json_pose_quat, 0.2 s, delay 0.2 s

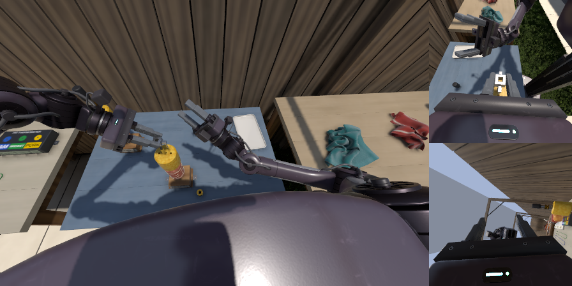R 453 17 405, 51 68 53, 34 41 -85, 68. L 374 115 379, -13 -77 -63, -99 17 0, 23. Base. Camera 121 -11 740, 50 -10 -86, -19 -98 0
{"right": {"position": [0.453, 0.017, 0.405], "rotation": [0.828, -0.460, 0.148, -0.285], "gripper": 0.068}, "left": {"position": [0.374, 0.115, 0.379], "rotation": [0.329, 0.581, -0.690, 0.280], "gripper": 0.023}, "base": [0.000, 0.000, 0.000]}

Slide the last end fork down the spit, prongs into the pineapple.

{"right": {"position": [0.452, 0.017, 0.405], "rotation": [0.829, -0.459, 0.147, -0.285]}, "left": {"position": [0.373, 0.115, 0.359], "rotation": [0.328, 0.581, -0.690, 0.280], "gripper": 0.000}}
